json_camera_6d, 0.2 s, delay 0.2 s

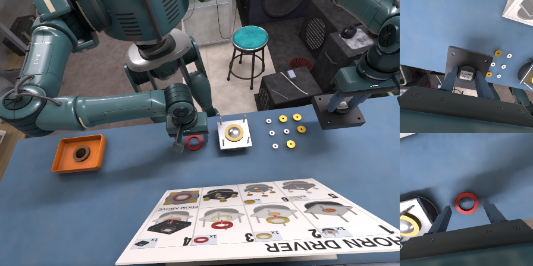R -22 21 620, 12 45 88, -99 10 9, 72. L 365 -71 497, 13 44 89, -99 12 9, 41. Base. Camera 587, -13 -44 -89
{"right": {"position": [-0.022, 0.021, 0.620], "rotation": [0.049, 0.887, -0.459, -0.991, 0.100, 0.086], "gripper": 0.072}, "left": {"position": [0.365, -0.071, 0.497], "rotation": [0.066, 0.892, -0.447, -0.990, 0.116, 0.085], "gripper": 0.041}, "base": [0.000, 0.000, 0.000]}

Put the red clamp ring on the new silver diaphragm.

{"right": {"position": [-0.022, 0.022, 0.622], "rotation": [0.049, 0.887, -0.459, -0.991, 0.100, 0.087], "gripper": 0.072}, "left": {"position": [0.365, -0.071, 0.497], "rotation": [0.066, 0.892, -0.447, -0.990, 0.116, 0.085], "gripper": 0.025}, "base": [0.000, 0.000, 0.000]}
